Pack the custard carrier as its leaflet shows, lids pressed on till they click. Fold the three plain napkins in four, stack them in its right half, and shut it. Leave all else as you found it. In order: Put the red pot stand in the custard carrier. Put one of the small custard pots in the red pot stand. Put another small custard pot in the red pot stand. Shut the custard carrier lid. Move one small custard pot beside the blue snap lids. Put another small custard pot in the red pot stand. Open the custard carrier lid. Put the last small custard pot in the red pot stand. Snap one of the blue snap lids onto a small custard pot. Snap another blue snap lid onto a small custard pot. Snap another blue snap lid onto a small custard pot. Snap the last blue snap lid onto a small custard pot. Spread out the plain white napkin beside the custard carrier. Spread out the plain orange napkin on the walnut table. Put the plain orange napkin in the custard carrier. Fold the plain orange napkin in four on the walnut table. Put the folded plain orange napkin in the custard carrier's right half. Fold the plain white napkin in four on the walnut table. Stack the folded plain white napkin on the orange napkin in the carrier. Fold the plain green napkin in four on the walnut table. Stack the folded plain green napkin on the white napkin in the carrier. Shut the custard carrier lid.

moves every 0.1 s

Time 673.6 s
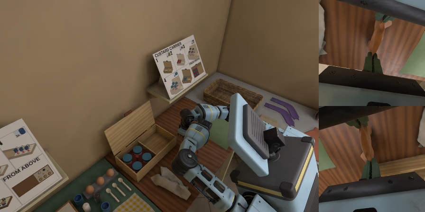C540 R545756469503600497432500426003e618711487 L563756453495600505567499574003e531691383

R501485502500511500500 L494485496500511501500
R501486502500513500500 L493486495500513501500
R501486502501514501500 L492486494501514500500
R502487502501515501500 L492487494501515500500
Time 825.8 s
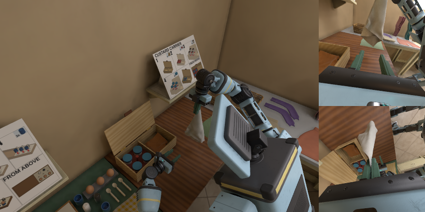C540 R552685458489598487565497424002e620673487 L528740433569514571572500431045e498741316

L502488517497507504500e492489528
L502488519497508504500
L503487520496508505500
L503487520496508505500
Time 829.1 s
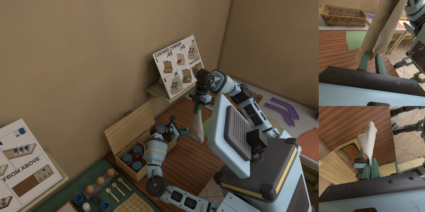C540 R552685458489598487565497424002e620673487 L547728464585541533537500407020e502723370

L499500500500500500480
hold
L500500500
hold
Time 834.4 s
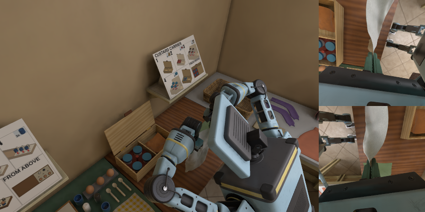C540 R577712452499600500415499553002e642669494 L544716415506600507574500433002e503675345

R505506498500514499500 L504499493497499503500
R503505498500510500500 L502499495498499502500
R502503498500506500500 L501499497498499501500
L501500499
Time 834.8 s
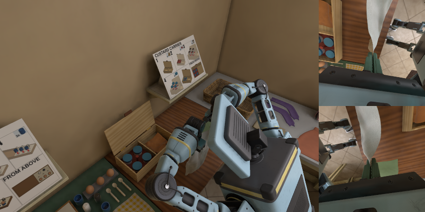C540 R579714452499600500424500566002e644668494 L545715413503600503575500434002e505673346

hold
hold
hold
hold
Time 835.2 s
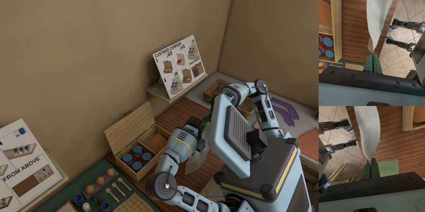C540 R579714452500600500425500566002e644668494 L545715413503600503575500434002e505673346

hold
hold
hold
hold
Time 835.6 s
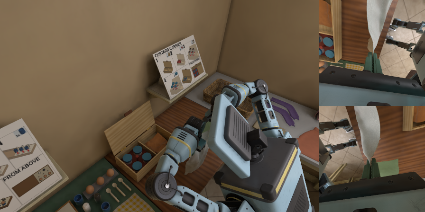C540 R579714452500600500425500566002e644668494 L545715413503600503575500434002e505673346

hold
hold
hold
hold
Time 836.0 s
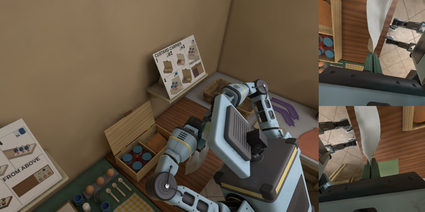C540 R579714452500600500425500566002e644668494 L545715413503600503575500434002e505673346

hold
hold
hold
hold
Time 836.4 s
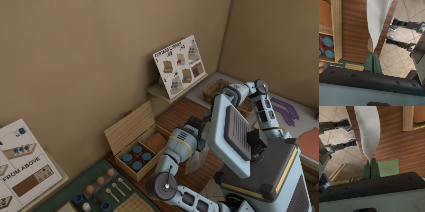C540 R579714452500600500425500566002e644668494 L545715413503600503575500434002e505673346

hold
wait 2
L499500499
L498500497
L497500496
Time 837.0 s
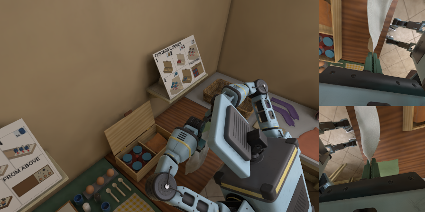C540 R579714452500600500425500566002e644668494 L545715412503600503575500434002e504674345

L496500496
L496500496
L497500496
L497500497
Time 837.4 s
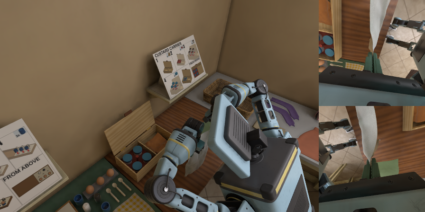C540 R579714452500600500425500566002e644668494 L543715411503600503575500434002e504674343

L497500497
L498500497
L498500498
L498500498
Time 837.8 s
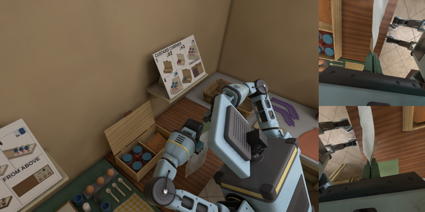C540 R579714451500600500425500566002e644668494 L542715409503600503575500434002e503675342

L498500498
L498500498
L498500498
hold
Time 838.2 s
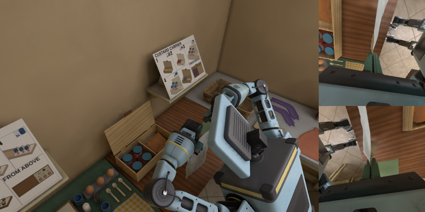C540 R579714452500600500425500566002e644668494 L541715408503600503575500434002e503675341

L499500498
L498500498
L498500498
hold
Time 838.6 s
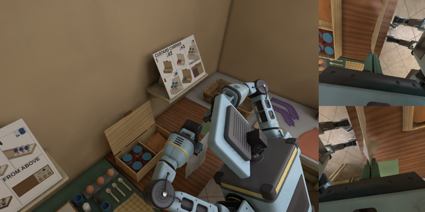C540 R579714452500600500425500566002e644668494 L541715408503600503575500434002e502676340

L499500498
hold
L499500499
hold
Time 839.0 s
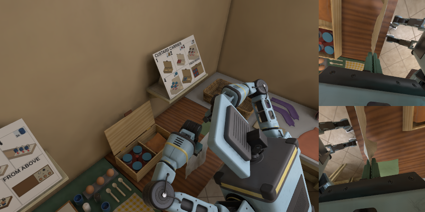C540 R579714451500600500425500566002e644668494 L540715407503600503575500434002e502676339

hold
hold
hold
hold
hold
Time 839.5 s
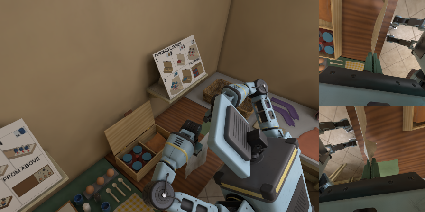C540 R579714451500600500425500566002e644668494 L540715407503600503575500434002e502676339

hold
hold
hold
hold
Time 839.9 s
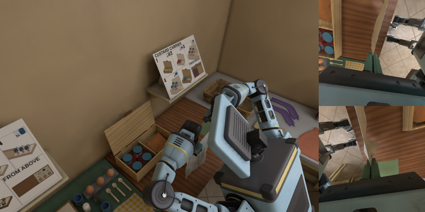C540 R579714451500600500425500566002e644668494 L540715407503600503575500434002e502676339

hold
hold
R498500502 L498500502
R496500505501499500500 L495500504
R492501508501498499500 L491501508500500501500e501499503
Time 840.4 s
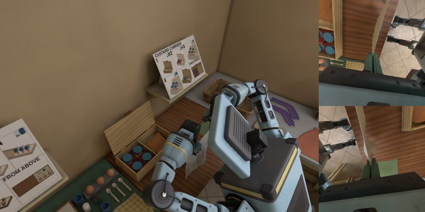C540 R577714453500600501424499565002e643668494 L539715408503600503575500434002e502676340

R489501511501498499500 L488501512e502498506
R487501514502498498500 L486500514499500501500
R485501516502497498500 L485501515
R484501516502496499500 L484501516499499501500
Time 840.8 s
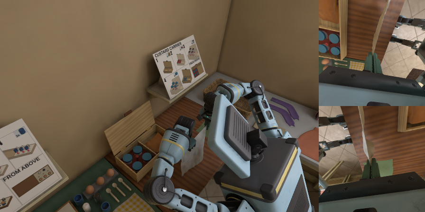C540 R571715459503600503421500561002e639670494 L532716415502600501575500434002e503676344

R484501516501497499500 L484501516
R485501516501497499500 L485501516500500501500
R485502516502497499500 L484501516500500501500
R484503515502498499500 L484502515499500501500e502501510
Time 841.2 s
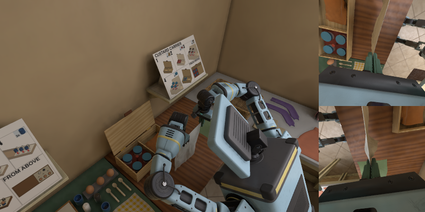C540 R564716466504600505418501558002e634672493 L525716422501600500575500434002e503678349

R484503515501498499500 L484503515e503499510
R485503515 L484503514
R484504514 L484504514
R484504514 L484505514
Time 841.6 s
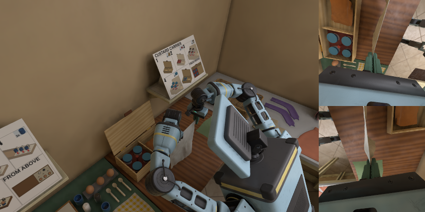C540 R557717472505600505418501557002e629674492 L518718428500600500575500434002e504679353

R484504515 L484504514
R485505513 L485505513
R487505512 L487505512
R490506509 L490505510
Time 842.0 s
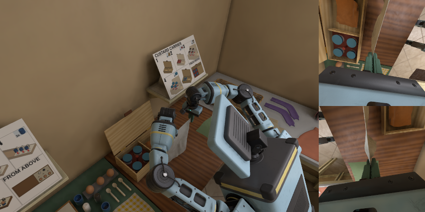C540 R551719478505600505418501557002e624676491 L513720433500600500575500434002e504681358

R493506506 L492506507
R496506504 L496507503
R499507501e500500500 L499507500
R503507498499500499500 L502506498499500499500
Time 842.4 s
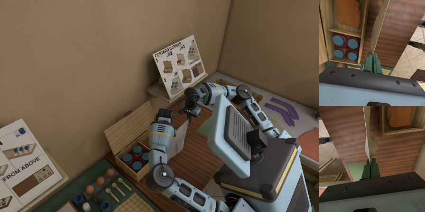C540 R550722479505600505418501557002e622677491 L510723435500600500575500434002e504683359

R505506496 L505506496
R507506494499500498500 L507506494499500499500e499498495
R508505492498500498500 L508506492499500498500
R509505491 L509505491
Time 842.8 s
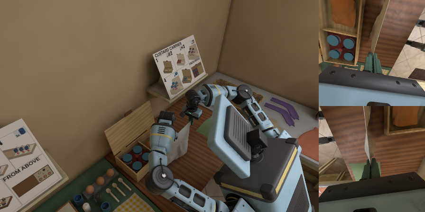C540 R553725476507600503418504557002e624678492 L514726432502600498575497434002e503683358

R510505491499500499500 L510505491499500499500
R511505491 L511505491
R511506491499500499500 L510506491499500499500
R510507491 L510507492
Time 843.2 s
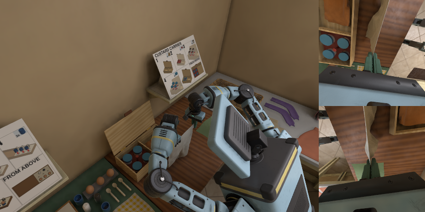C540 R557727472509600502418506556002e627678494 L518728428503600497575496434002e502684355

R509508492 L509508492499500499500
R509509492499500499500 L509509492
R509510492 L509510492499499499500
R508510492 L508510493
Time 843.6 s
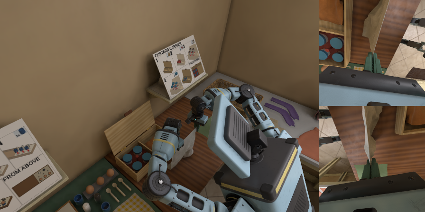C540 R561732469509600502418507556002e629679496 L522732425504600496575494435002e500686353

R508510493 L508511493
R509511493 L508511492
R509512492 L509511492e498502495
R508512492 L509512493e499500496
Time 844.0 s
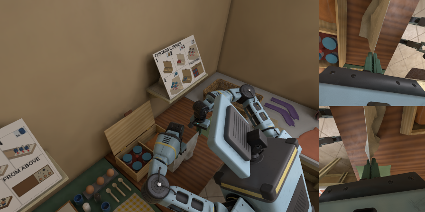C540 R565737465509600502418507556002e630681497 L526737421504600496575494435002e499687351

R508512492 L508512493
R509512493 L508512492
R509512493 L508513492
R509512492 L508513493
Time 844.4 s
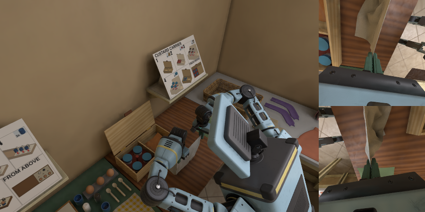C540 R569742462509600502418507556002e632682498 L530743418504600496575494435002e498689349

R508513492500500500500 L509512493
R508512492 L509512492501500501500
R509512493500500501500e504499501 L508512492
R508511493501500501500e503499501 L508512493
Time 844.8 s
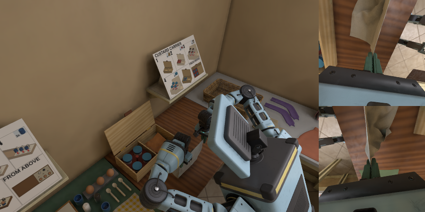C540 R572747459509600502418506556002e633683499 L533748415503600497575495434002e497691347

R508511493501500501500e501502501 L508511493501500501500
R508512493501500501500 L508511493
R508511493501500501500 L508511493501500501500
R508510493501500501500 L507512494501500501500
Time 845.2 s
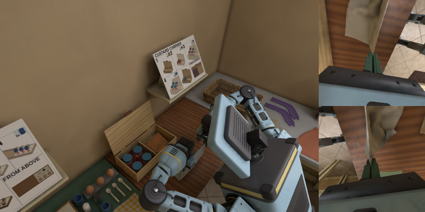C540 R576753456507600504418503557002e633684500 L537753411502600499575498434002e497692346

R508511493501500501500 L507512494501500501500
R507510493 L507510494501500501500
R506509494500500501500 L507508494e500499499
R504507496 L505506496501500501500
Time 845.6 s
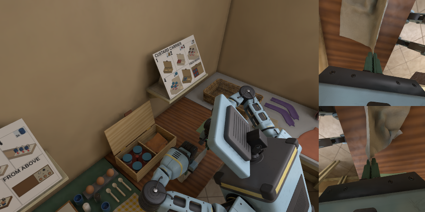C540 R579757453505600505418501557002e633685500 L540758409500600500575500434002e496693346

R503504498 L503504498
hold
R500500499501500500500 L500501499
hold
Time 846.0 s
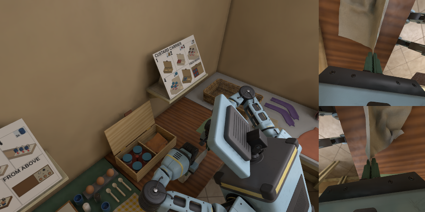C540 R580758453505600506418501557002e633685500 L541758408500600500575500434002e496693346

R500500500
hold
hold
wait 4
R499499501 L499498501
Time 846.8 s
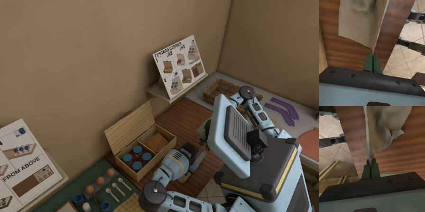C540 R580758453505600506418501557002e633685500 L541758408500600500575500434002e496693346

R498496502 L498496502
R497493503501500499500 L496493503
R496491504 L495491504
R493487506502500498500 L493488506
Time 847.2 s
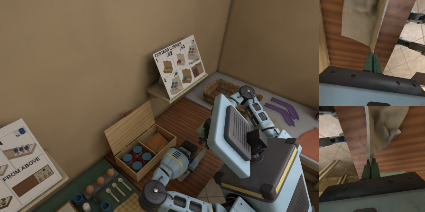C540 R578755454506600507418501557002e633684500 L539756410500600500575500434002e496693346

R492485509503500498500 L492485507
R491483509503500498500 L491483508
R491482509503500497500 L490482508
R491481510503499497500 L490482509
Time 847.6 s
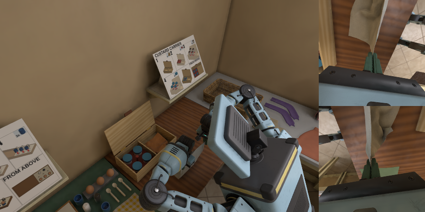C540 R575748457509599510418502557002e631681497 L536749413500600500575500434002e497690346

R490481510504499497500 L489482509
R489480511504500497500 L489480510e504490503
R488480512505500496500 L488480510e505489504
R489479512505500496500 L488480511
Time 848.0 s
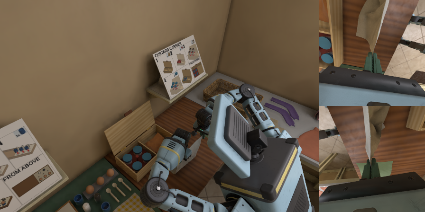C540 R570738463515597517417503556002e628677494 L530740417500600500575500434002e499686347

R489479512505500496500 L487479511
R488478513505500496500 L487479511
R488479513505500495500e488489486 L488480511
R488480512505500496500 L488481511
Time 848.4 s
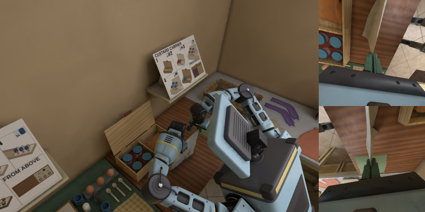C540 R565730467520595523418504557002e623673489 L525732422500600500575500434002e500684349

R489481511505500496500 L488482511
R489481511505500496500 L488483511
R489483511505500496500 L489483510
R489484511505500496500 L489484509e506491508
